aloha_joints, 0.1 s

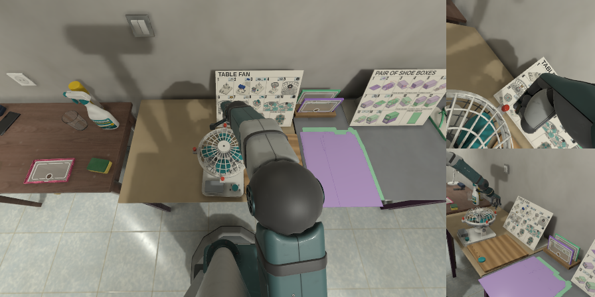R joints -97 50 81 11 -5, -41 682 218, 5 2 -100, -20 98 1, 0, tips 21 45 81, 17 48 125, 6 44 74. Torso joints 715. Base. Head 90 65. Camera -60 234 884, 0 42 -91, 100 0 0
[-1.701, 0.865, 1.422, 0.198, -0.089, 0.00, 0.021, 0.045, 0.081, 0.017, 0.048, 0.125, 0.006, 0.044, 0.074, 0.715, 0.000, 0.000, 0.000, 1.570, 1.134]

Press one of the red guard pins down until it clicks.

[-1.701, 0.865, 1.422, 0.198, -0.089, 0.00, 0.021, 0.044, 0.081, 0.017, 0.048, 0.124, 0.006, 0.044, 0.074, 0.715, 0.000, 0.000, 0.000, 1.569, 1.134]
